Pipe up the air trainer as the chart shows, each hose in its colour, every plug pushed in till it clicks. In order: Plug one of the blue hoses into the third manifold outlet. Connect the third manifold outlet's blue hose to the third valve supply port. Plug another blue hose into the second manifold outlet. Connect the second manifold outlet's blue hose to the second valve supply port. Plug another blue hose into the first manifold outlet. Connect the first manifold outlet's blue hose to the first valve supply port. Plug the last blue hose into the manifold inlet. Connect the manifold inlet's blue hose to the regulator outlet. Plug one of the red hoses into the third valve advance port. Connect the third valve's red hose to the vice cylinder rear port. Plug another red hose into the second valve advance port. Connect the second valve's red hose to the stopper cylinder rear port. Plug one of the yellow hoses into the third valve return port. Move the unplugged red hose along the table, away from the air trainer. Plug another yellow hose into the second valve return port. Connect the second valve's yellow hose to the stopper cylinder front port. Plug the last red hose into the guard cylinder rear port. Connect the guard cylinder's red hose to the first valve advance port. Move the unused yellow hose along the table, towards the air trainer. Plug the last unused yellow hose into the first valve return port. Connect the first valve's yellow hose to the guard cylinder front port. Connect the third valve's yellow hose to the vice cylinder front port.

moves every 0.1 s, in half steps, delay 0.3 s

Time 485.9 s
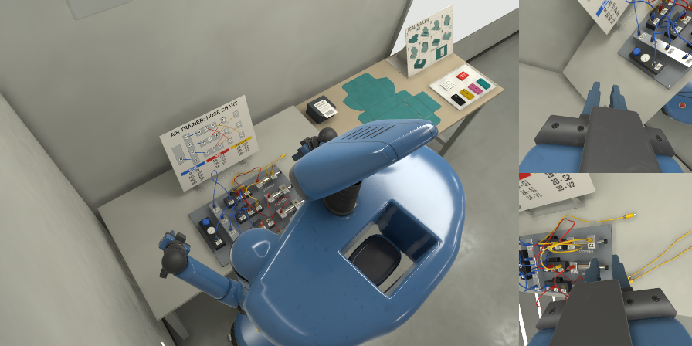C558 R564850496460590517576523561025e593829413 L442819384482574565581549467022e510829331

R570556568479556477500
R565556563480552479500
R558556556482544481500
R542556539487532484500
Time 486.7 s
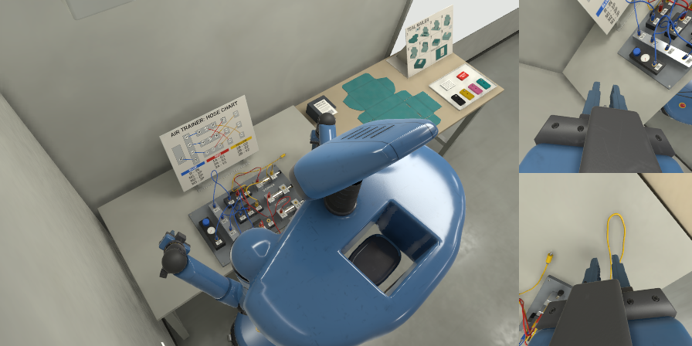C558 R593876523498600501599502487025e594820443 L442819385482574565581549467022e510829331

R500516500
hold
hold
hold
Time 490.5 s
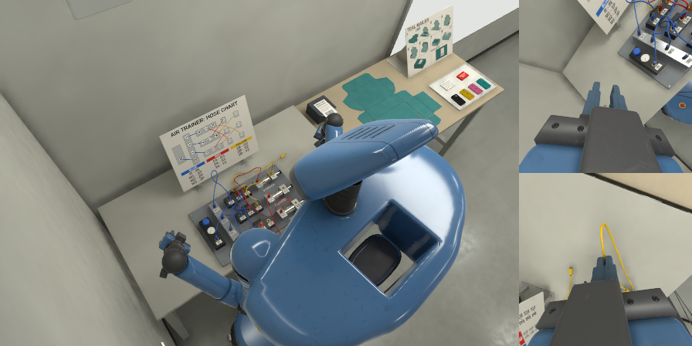C558 R595866525489598516587517454003e596822438 L442819385482574565581549467022e510829331

R507434503516528509500
R507434505518528509500
R507434505518526509500
R507434505518526509500
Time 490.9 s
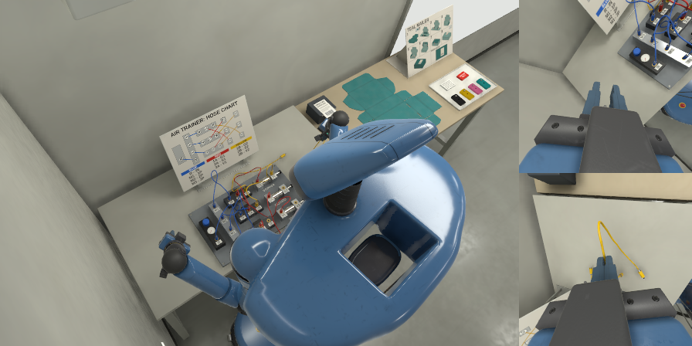C558 R596851526488594532574530439003e597824433 L442819385482574565581549467022e510829331

R507434503516526511500
R507434503516526511500
R507434503516524511500
R509432502516524511500
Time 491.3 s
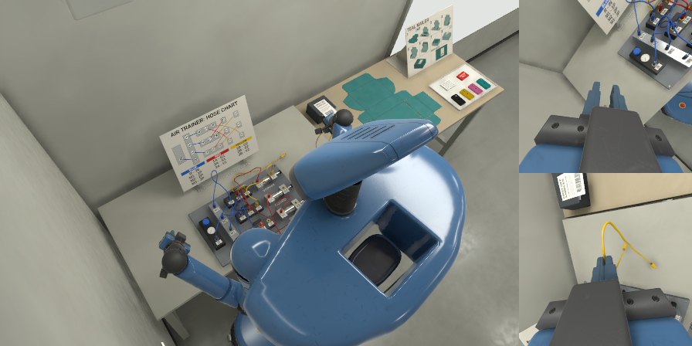C558 R597836527490588547558543431003e597825431 L442819385482574565581549467022e510829331

R509432502515526513500
R509434502515526513500
R509436502513526514500
R506444501510520512500
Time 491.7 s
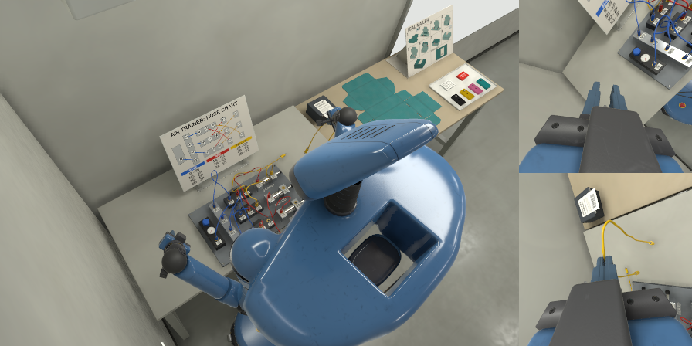C558 R599821527493581559539557427003e597825431 L442819385482574565581549467022e510829331

R504454501508514509500
R504468499
R502480500502502502500
hold
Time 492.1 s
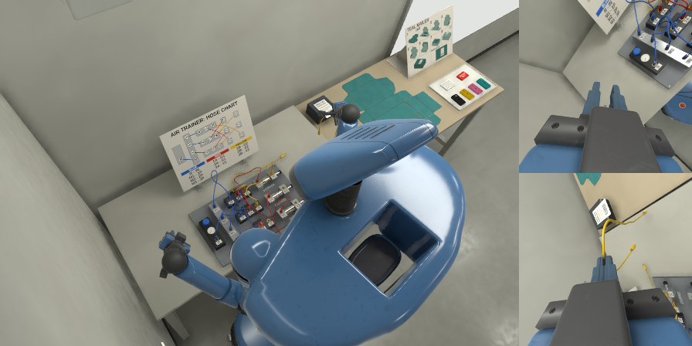C558 R601808527496574567521566428003e597824434 L442819385482574565581549467022e510829331

R500498500
hold
hold
hold
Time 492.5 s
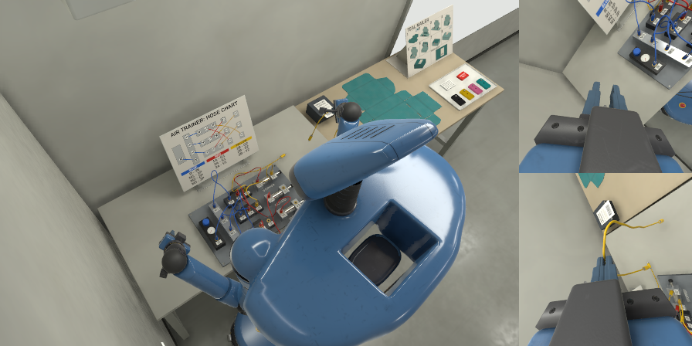C558 R601805528496573568518567428003e598823436 L442819385482574565581549467022e510829331

hold
hold
hold
hold
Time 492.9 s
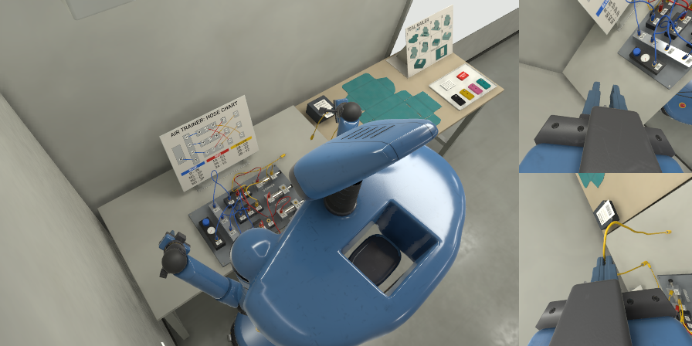C558 R601805528496573568518567428003e598823436 L442819385482574565581549467022e510829331

hold
hold
hold
hold
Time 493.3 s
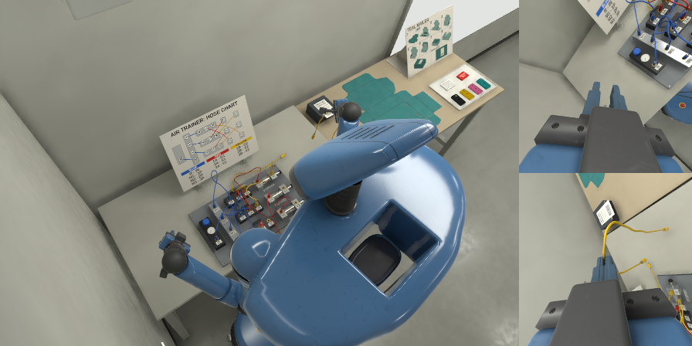C558 R601805528496573568518567428003e598823436 L442819385482574565581549467022e510829331

hold
hold
hold
hold
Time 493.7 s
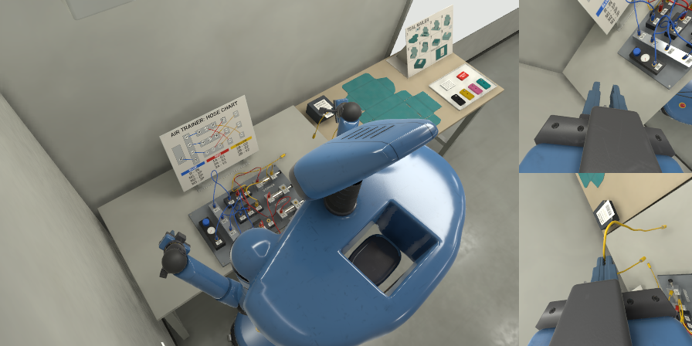C558 R601805528496573568518567428003e598823436 L442819385482574565581549467022e510829331

hold
hold
hold
hold
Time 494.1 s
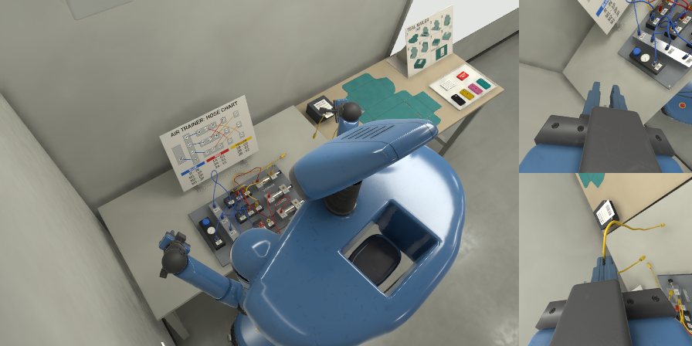C558 R601805528496573568518567428003e598823436 L442819385482574565581549467022e510829331

hold
hold
hold
hold
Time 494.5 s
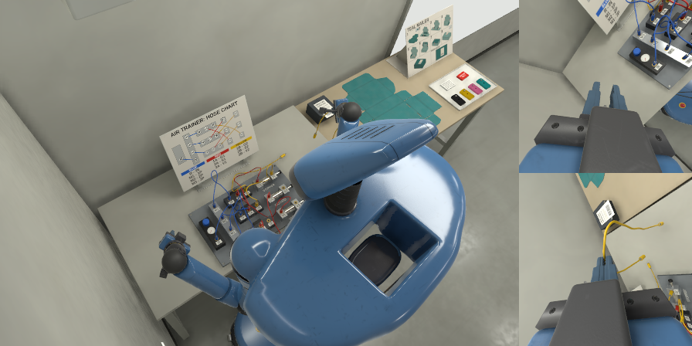C558 R601805528496573568518567428003e598823436 L442819385482574565581549467022e510829331

hold
hold
hold
hold
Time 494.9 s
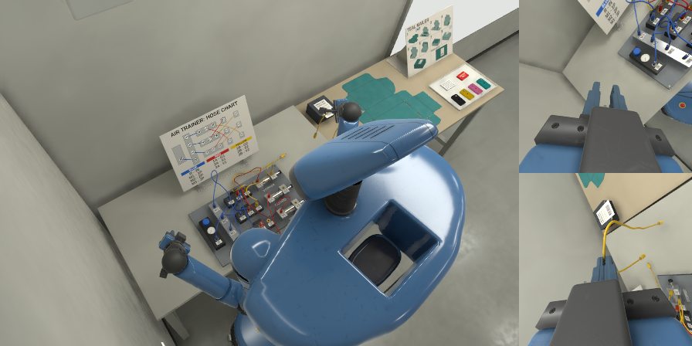C558 R601805528496573568518567428003e598823436 L442819385482574565581549467022e510829331

hold
hold
hold
hold
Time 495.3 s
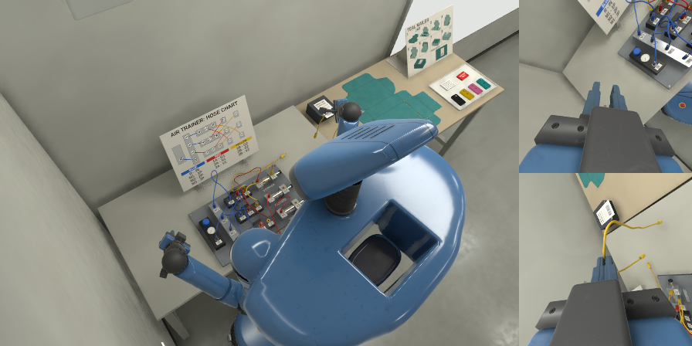C558 R601805528496573568518567428003e598823436 L442819385482574565581549467022e510829331

hold
hold
hold
hold
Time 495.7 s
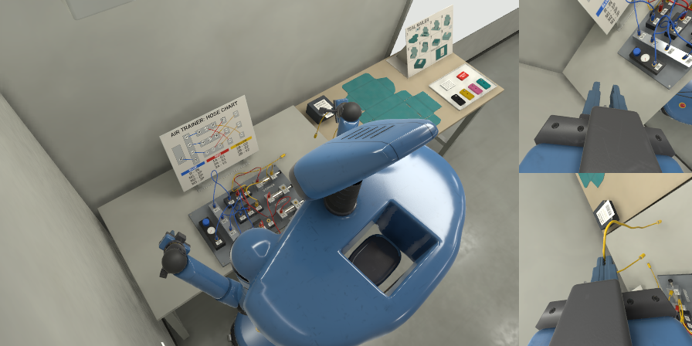C558 R601805528496573568518567428003e598823436 L442819385482574565581549467022e510829331

hold
R497498505
R494500511
R490500520
R483502528498498500500
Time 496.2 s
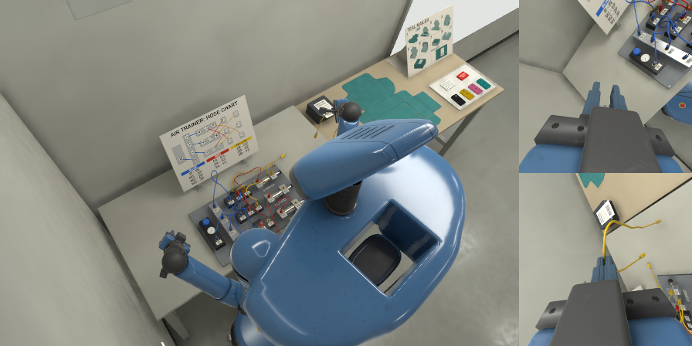C558 R601805528496573568518567428003e598823436 L442819385482574565581549467022e510829331

R476508535496496501500
R471516538494494503500
R472526532493494503500
R477538519491494504500
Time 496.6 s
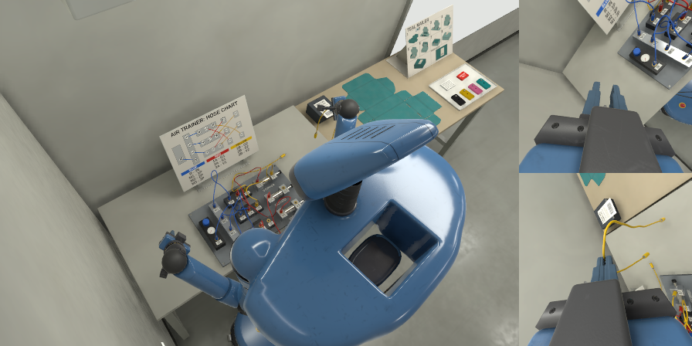C558 R599805532496574567518567428003e597821439 L442819384482574565581549467022e510829331

R482546501491494504500
R489554486491496504500
R497558472490498502500
R503562461488500502500
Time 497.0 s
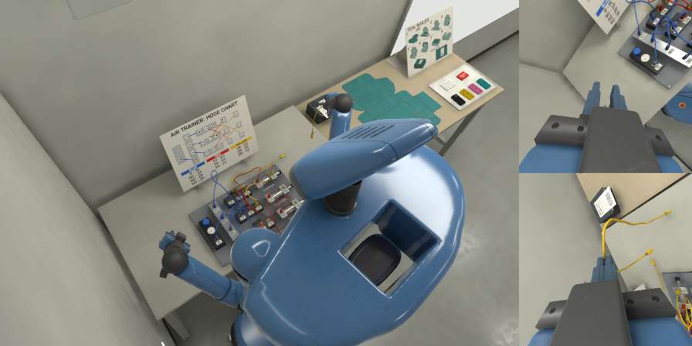C558 R593811539491578563520563425003e596820443 L442819385482574565581549467022e510829331

R505564454486500503500
R509564449484500501500
R510566447484500499500
R510570445482502501500
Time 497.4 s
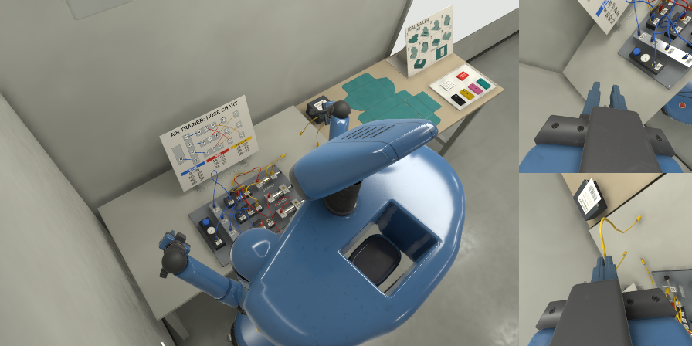C558 R591824533489582556520557420003e596823436 L442819385482574565581549467022e510829331

R509572443482502501500
R509574441482502499500
R509574441480502500500
R509576441478502500500
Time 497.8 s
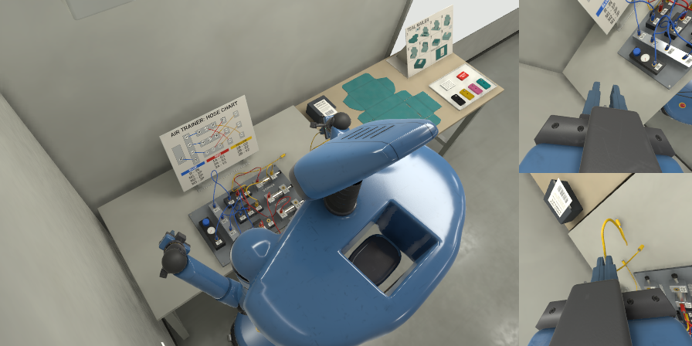C558 R593839522488588545519547414003e596826426 L442819385482574565581549467022e510829331

R509576441477502498500
R511578439477502496500
R511578439475502495500
R509574443474502493500
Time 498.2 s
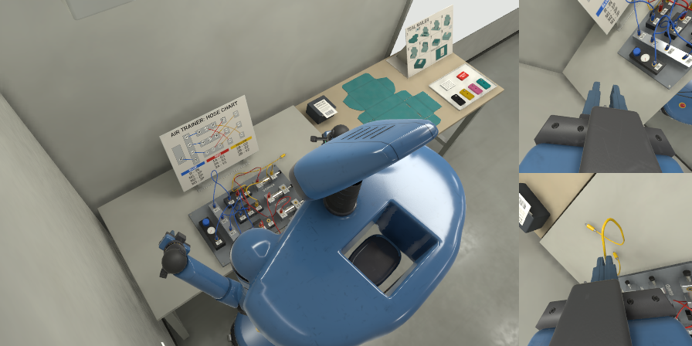C558 R595856509488594531518533407003e595828416 L442819384482574565581549467022e510829331

R510570447475500488500
R511566451477498488500
R508558458484496491500
R506550466491498494500
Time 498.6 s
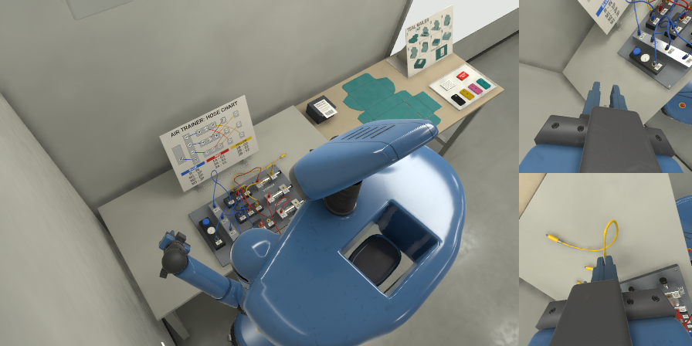C558 R597873495492599513517514403003e595829409 L442819384482574565581549467022e510829331

R503538475
R503528483
R502518489
R501510494500500500527
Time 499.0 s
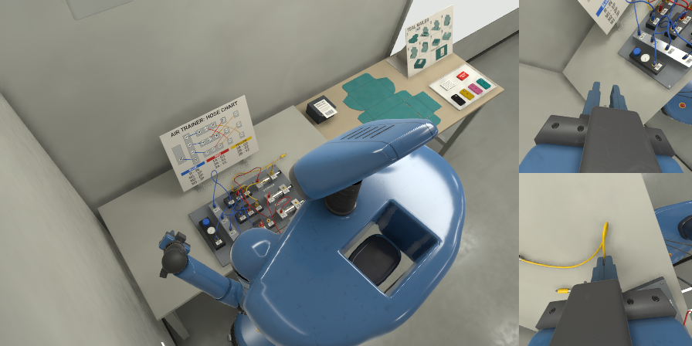C558 R599887486500600500520500402003e594829406 L442819385482574565581549467022e510829331

hold
hold
hold
hold
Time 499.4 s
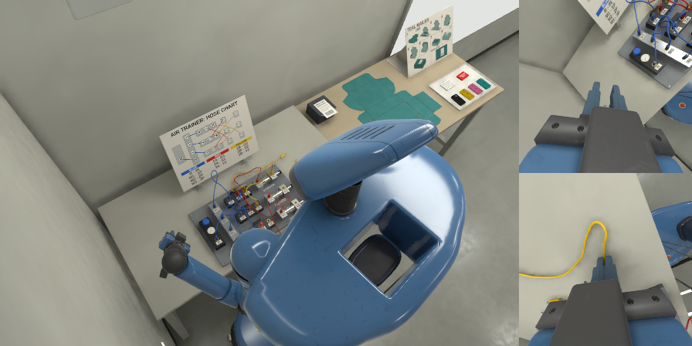C558 R600891483500600500519500402003e594829404 L442819384482574565581549467022e510829331

R500500500
hold
hold
hold
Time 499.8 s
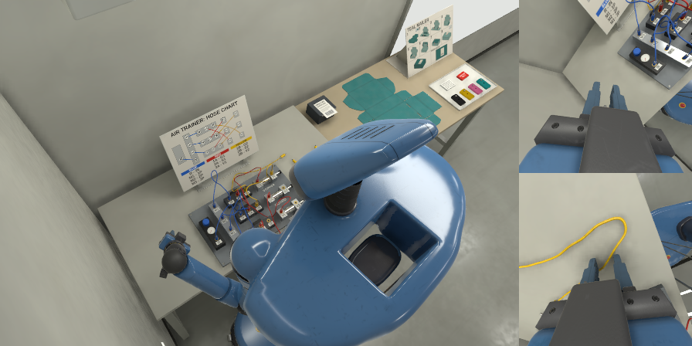C558 R600891483500600500519500402030e594829404 L442819385482574565581549467022e510829331

R500488500500500500503
R500476500
R498462502
R495452505500504502500
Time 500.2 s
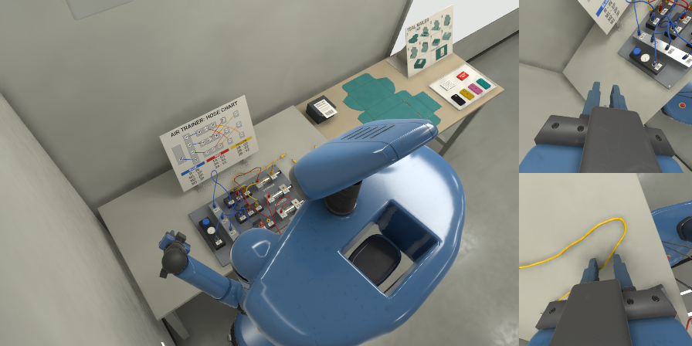C558 R600891483500600500519500402030e594829404 L442819385482574565581549467022e510829331

R484458513502512510500
R472470526506522519500
R461480540509536527500
R449486551510544533500
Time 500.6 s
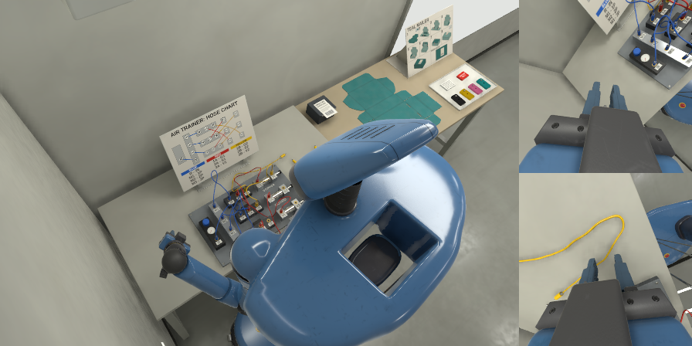C558 R599883484499600500518500402033e594829404 L442819385482574565581549467022e510829331

R443486556511548537500
R444484558513548538500
R443482556513550538500
R444482558513550538500
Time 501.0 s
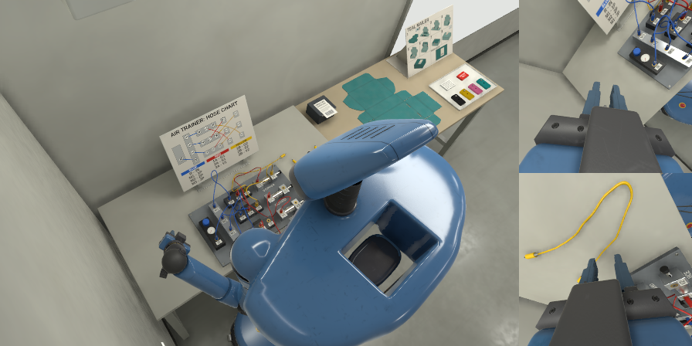C558 R591878492482598509493508401033e595829408 L442819385482574565581549467022e510829331

R446484557513548538500
R450484556513548538500
R456490547512542532500
R466502537511532524500
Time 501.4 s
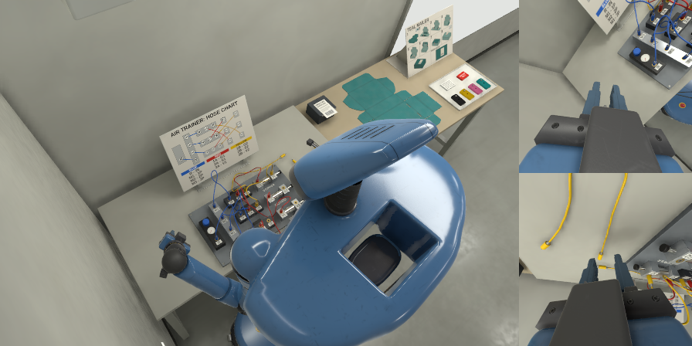C558 R578875505462588529454509412033e595829409 L442819385482574565581549467022e510829331

R480520522507520515500
R492536510503510507500
R498544502
R500544500
